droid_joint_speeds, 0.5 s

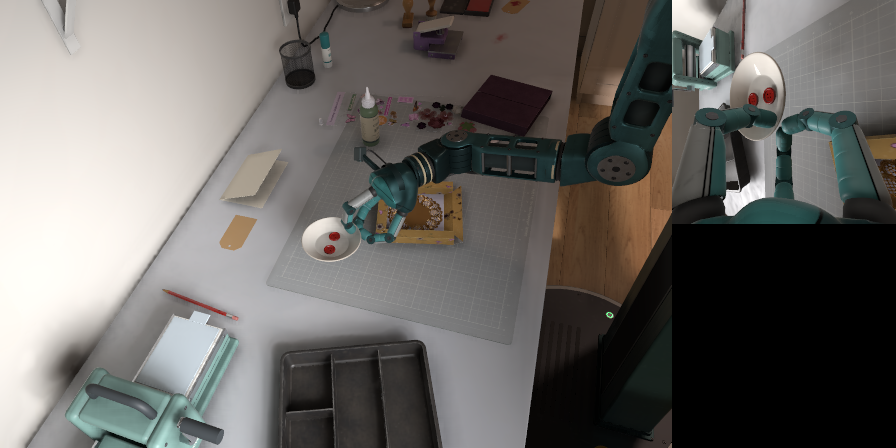R joints 5 -5 87 97 -51 79, 490 139 812, 53 55 -64, -45 -47 -76, 5, tips 0 -18 138, 6 3 134, -7 4 134. Torso joints 689. Camera 228 733 1596, 29 -59 -75, -94 -33 -11

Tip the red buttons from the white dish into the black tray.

[-0.30, 0.14, -0.01, -0.23, 0.04, 0.20, 1.00, 0.000, 0.000, 0.000, 0.000, 0.000, 0.000, 0.000, 0.000, 0.000, 0.000]
